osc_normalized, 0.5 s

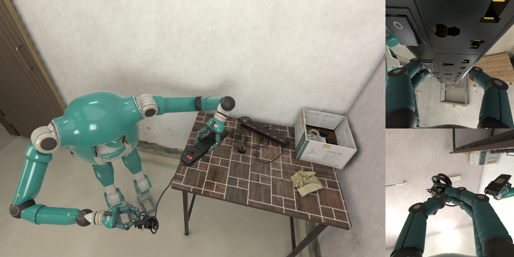R 513 -9 72, 52 85 6, -85 52 2, 0, tips 0 -6 143, 12 0 140, -12 9 145. L 399 403 194, 18 -64 -75, 97 25 2, 62, tips 0 37 145, 12 -42 146, -12 -41 146. Camera 977 -9 972, -63 37 -68, 51 86 0

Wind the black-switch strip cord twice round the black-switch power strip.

[-0.046, 0.132, 0.010, -0.388, 0.228, -0.066, 1.00, 0.000, 0.000, 0.000, 0.000, 0.000, 0.000, 0.000, 0.000, 0.000, 0.010, 0.283, -0.592, 0.149, 0.048, -0.039, 0.25, 0.000, 0.000, 0.000, 0.000, 0.000, 0.000, 0.000, 0.000, 0.000]
